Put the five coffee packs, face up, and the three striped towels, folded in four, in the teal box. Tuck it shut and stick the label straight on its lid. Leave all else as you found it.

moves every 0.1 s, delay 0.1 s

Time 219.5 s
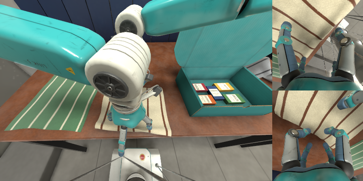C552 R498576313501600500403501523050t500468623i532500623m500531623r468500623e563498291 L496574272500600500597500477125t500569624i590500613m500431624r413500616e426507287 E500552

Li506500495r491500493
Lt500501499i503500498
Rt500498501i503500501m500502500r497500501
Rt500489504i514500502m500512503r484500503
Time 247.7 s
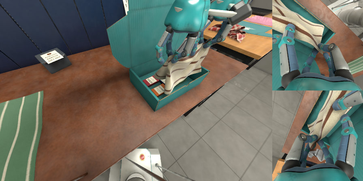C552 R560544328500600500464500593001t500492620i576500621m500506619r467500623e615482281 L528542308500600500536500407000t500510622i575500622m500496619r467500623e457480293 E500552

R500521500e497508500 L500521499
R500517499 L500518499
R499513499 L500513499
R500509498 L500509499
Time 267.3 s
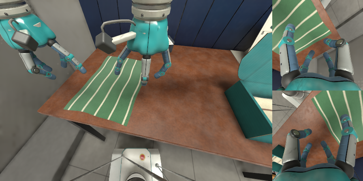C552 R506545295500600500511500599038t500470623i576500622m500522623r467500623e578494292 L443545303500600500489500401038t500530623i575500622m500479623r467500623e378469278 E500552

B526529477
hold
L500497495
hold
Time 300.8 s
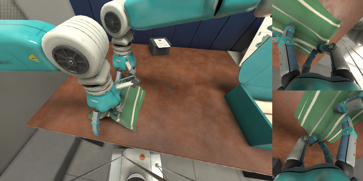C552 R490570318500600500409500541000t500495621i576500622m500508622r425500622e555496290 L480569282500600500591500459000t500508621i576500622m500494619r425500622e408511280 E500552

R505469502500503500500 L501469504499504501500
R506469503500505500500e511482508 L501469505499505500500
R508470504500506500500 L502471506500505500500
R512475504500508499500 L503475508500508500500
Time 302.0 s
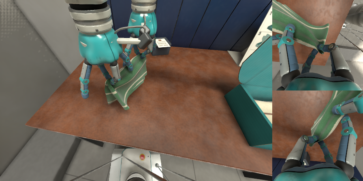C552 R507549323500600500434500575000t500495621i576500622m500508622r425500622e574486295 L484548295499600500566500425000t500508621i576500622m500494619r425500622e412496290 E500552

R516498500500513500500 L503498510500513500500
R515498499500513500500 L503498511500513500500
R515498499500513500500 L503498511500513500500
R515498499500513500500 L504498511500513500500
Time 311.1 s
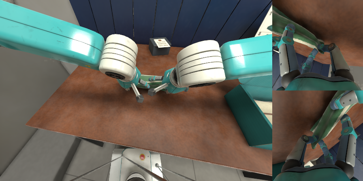C552 R533576309508585552531448580000t500495621i576500622m500508622r425500622e599512276 L496575315508586551468551420000t500508621i576500622m500494619r425500622e423506287 E500552

R497508478495500501500e498507495 L496508478495500501500
R496507477494500501500 L496506477495500501500
R496506477494500501500 L496506477495500501500
R497506477494500501500 L496506476494500501500
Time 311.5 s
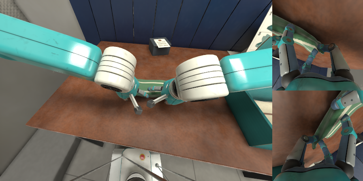C552 R532580299508589545532455583000t500495621i576500622m500508622r425500622e599515274 L494579305507589545467544417000t500508621i576500622m500494619r425500622e422509285 E500552

R497505477493500501500 L496504477493500501500
R496504477492500501500 L497503477492500501500
R496503477492500501500e499504497 L497504477491500501500
R497504476491500501500e499504497 L496503476491500501500
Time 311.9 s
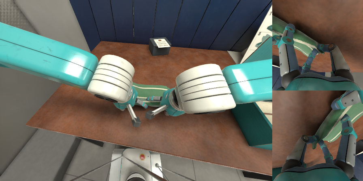C552 R530583289506593535532465588000t500495621i576500622m500508622r425500622e598518272 L493582295505594534467534412000t500508621i576500622m500494619r425500622e421510284 E500552

R497503477491500501500e500504496 L496502477491500502500
R497501480491500502500 L497501480491500502500
R497500483492500502500 L498500482492500501500
R498500487494500501500 L498500486494500501500
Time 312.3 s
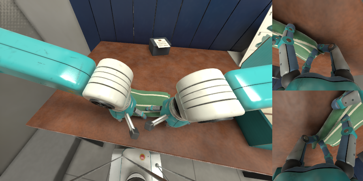C552 R529584279504597522533478592000t500495621i576500622m500508622r425500622e599519270 L491583285503598521466521408000t500508621i576500622m500495619r425500622e420511283 E500552

R498500490496500500500 L498499491496500501500
L499499495
R500499498 L500499498
hold
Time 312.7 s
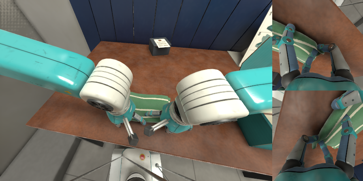C552 R528585276503598517533483593000t500495621i576500622m500508622r425500622e598520269 L490584282502599517466516407000t500508621i576500622m500495619r425500622e420512283 E500552

hold
R500499497498500500500 L500499497498500500500
R499499493497500501500t500504496i505500498m500488492r494500497 L499498494497500500500t500496496i505500498m500506496r494500497e498504497
R499499492497500501500t500490500i512500494m500505498r486500492 L499498492496500501500t500509501i512500494m500491502r486500492
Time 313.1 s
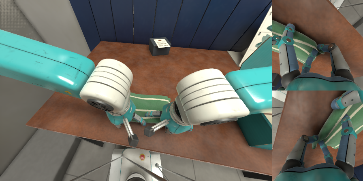C552 R528585274503599515533485593000t500495621i577500621m500508622r424500622e599520269 L490583280502599514466514407000t500508621i577500621m500495619r424500622e420512282 E500552

R499499492496500501500t500481502i517500489m500517501r486500492 L499499492496500501500t500517502i515500491m500480504r485500491
R499499493496500500500t500479502i514500490m500520502r489500493 L499499493497500500500t500518503m500477505r489500493
R499499493496501500500t500486501r490500492 L498499492497500500500t500511501i509500493m500485503r490500492
R498499492496501501500t500495500i506500495m500507500 L498499492496500501500i507500494
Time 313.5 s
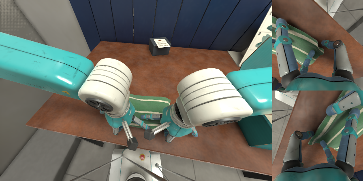C552 R527585271502600509534491594038t500474623i593500612m500525623r409500613e599521268 L490583277501600509466509406037t500526623i591500613m500475623r408500612e419513282 E500552

R498499492497500501500i503500497m500502500 L499499492496500501500
R499499492497500500500i502500498 L499498493496500501500
R499499492496500500500 L499498492496500501500
R499498493496500501500 L499499492497500500500
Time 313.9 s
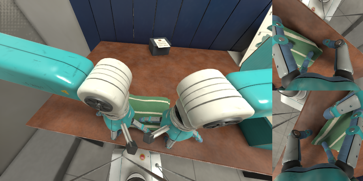C552 R527585268501600504534496594041t500473623i596500609m500527623r404500609e598522267 L489583274499600503466502406040t500527623i596500609m500473623r404500608e419513282 E500552

R499499493497500501500 L499499493497500500500
R499499496498500500500 L499499496
hold
L500499499
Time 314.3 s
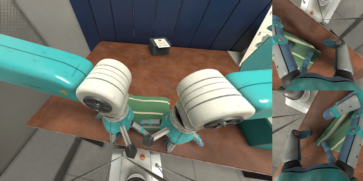C552 R526585266501600500534500594041t500473623i596500609m500527623r404500609e598522267 L489583272499600500466500406040t500527623i596500608m500473623r404500608e419514282 E500552

R501499499
R501498499t500504500m500496500 L500498499t500497500m500504500
R500492499t500504499m500494498 L500492500t500498500i500500501m500505499r500500501
R500484500t500502500m500497500e502493507 L500484502t500493498i498500502m500512496r503500503
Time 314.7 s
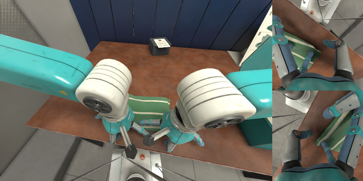C552 R526583266501600500534500594035t500476623i596500609m500524623r404500609e599522267 L489582272499600500466500406036t500525623i596500608m500476623r403500608e419513282 E500552

R501476502t500504499i499500501m500494498r500500501 L500476503t500499500i500500501m500502499r501500500
R502470504t500509497i495500504m500487495r503500503 L500469504t500494498i498500502m500508497r501500501
R503464509500498500500t500502499i500500501m500497499r501500500 L502464505499498500500t500501501i501500499m500496502r497500497
R504462514500495500500t500497501i502500499m500505502 L503462507499495500500r497500497
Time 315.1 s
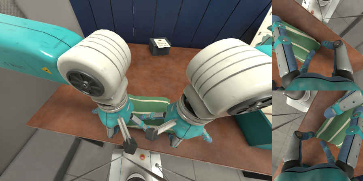C552 R527571268500600500533500594020t500482621i593500611m500515620r406500611e600516272 L489570274500600499467499406025t500521622i595500610m500482621r406500611e418507286 E500552

R504463519500491500500r497500497 L505463508500491501500e503489507
R504465523500488500500r497500497 L506466508500488501500m500497501r497500497
R504470525500486500500t500499501 L507471507500486500500r498500498
R504475526500485499500 L508476506501485500500
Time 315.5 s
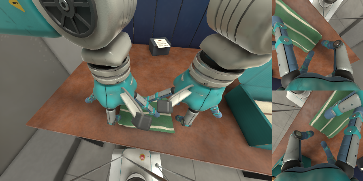C552 R529556278500600500516500599032t500477623i595500610m500523623r407500611e602505279 L492555277500600499484499401032t500523623i594500610m500477623r406500611e420502289 E500552

R504479526500484499500 L508480506501484501500
R505483526500484500500i502500498 L508483506500484501500r498500498
R505486526500484500500 L508486505500484500500
R504487525500485500500 L508488505500485500500r498500498e507494504
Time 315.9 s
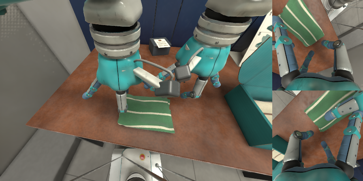C552 R531549290500600500491500600033t500477623i595500610m500523623r407500612e604496283 L495548280499600499508499400033t500523623i594500610m500477623r407500612e424501290 E500552

R503489522500487500500 L507490504501486500500e506488507
R503493519500488500500 L506492503501488500500r498500498e505490505
R503495514500491500500 L504495502500492500500
R502496509501494500500 L503497502500494500500r496500496
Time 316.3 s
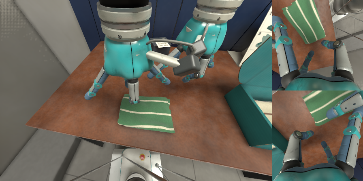C552 R533546299500600500474500596033t500477623i595500610m500523623r407500612e604491285 L498545282499600499526500403033t500523623i594500610m500477623r408500613e426497292 E500552

R500497504
hold
R500499499500500500500 L500498499
hold
Lr497500497
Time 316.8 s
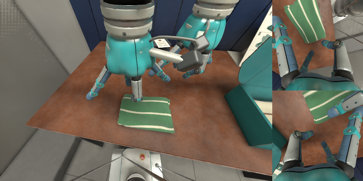C552 R533545300500600500471500596033t500477623i595500610m500523623r407500612e604491285 L498545282499600499528500404033t500523623i594500610m500477623r408500612e427497292 E500552

Lr504500503
Lr503500503
Lr508500506
Lr509500506
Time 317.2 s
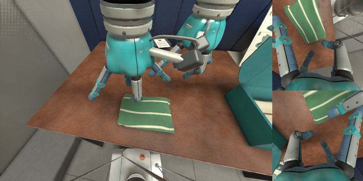C552 R533545300500600500471500596033t500477623i595500610m500523623r407500612e604491285 L498545282499600499528500404033t500523623i595500610m500477623r413500616e427497292 E500552

Lr509500506
Lr509500505
Lr509500505
Lr510500504
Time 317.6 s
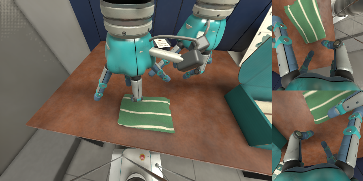C552 R533545300500600500471500596033t500477623i595500610m500523623r407500612e604491285 L498545282499600499528500404033t500523623i595500610m500477623r424500623e427497292 E500552

Lr510500504
Li502500498r510500504
Lr510500503
Lr510500503
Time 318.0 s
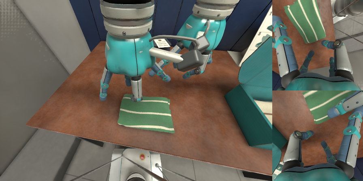C552 R533545300500600500471500596033t500477623i595500610m500523623r407500612e604491285 L498545282499600499528500404033t500523623i595500610m500477623r436500628e427497292 E500552

Rr497500497
Rr505500504 Lr507500501
Rr504500503
Rr508500506 Lr504500500
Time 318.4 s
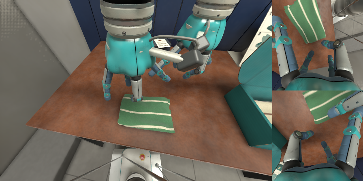C552 R533545300500600500471500596033t500477623i595500610m500523623r412500615e604491285 L498545282499600499528500404033t500523623i595500610m500477623r445500629e427497292 E500552

Rr509500506 Lr505500500
Rr509500505 Lr505500500
Rr509500505 Lr505500500
Rr509500505 Lr505500500
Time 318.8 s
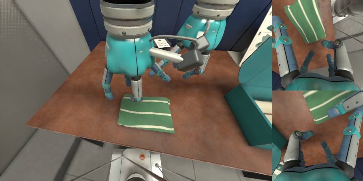C552 R533545300500600500471500596033t500477623i595500610m500523623r422500622e604491285 L498545282499600499528500404033t500523623i595500610m500477623r451500629e427497292 E500552

Rr510500504 Lr505500500
Rr510500504 Lr504500500
Rr508500503 Lr504500500
Rr502500501
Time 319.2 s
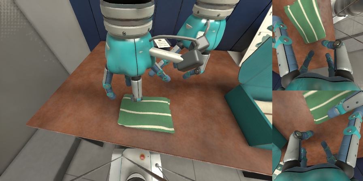C552 R533545300500600500471500596033t500477623i595500610m500523623r436500628e604491285 L498545282499600499528500404033t500523623i595500610m500477623r456500629e427497292 E500552

Rr498500499 Lr503500499
Rr497500499 B499500500
Rr498500499 Lr502500499 B491500500
Lr503500499 B478500500
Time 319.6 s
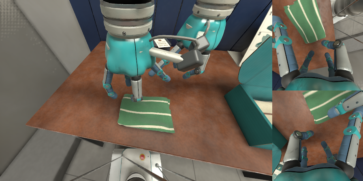C553 R533546300500600500471500596033t500477623i595500610m500523623r437500628e604491284 L498545282499600499528499404033t500523623i595500610m500477623r459500628e427497291 E500552

Lr503500499 B464500499
Rr496500499 Lr503500499 B453500498
Rr496500499 Lr503500499 B448500498
Lr503500499 B447500498
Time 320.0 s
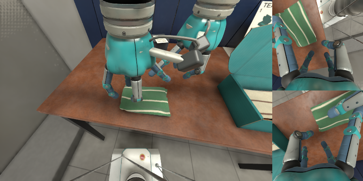C552 R533545300500600501471500596033t500477623i595500610m500523623r438500629e604491286 L498544282499600500528500404033t500523623i595500610m500477623r463500627e427497292 E500552

Lr503500499 B451500498
Rr499500500 Lr503500499 B461500497
Lr503500499 B475500497
Lr503500499 B490500496
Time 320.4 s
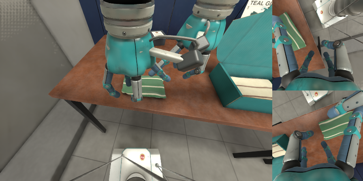C552 R533545300500600501471499596033t500477623i595500609m500523623r436500628e604491287 L498544282499600500528500404033t500523623i595500610m500477623r466500626e427497293 E500552

Lr503500499 B498501491
Lr503500499 B499501481
Lr502500499 B500500470
Lr502500499 B501499461
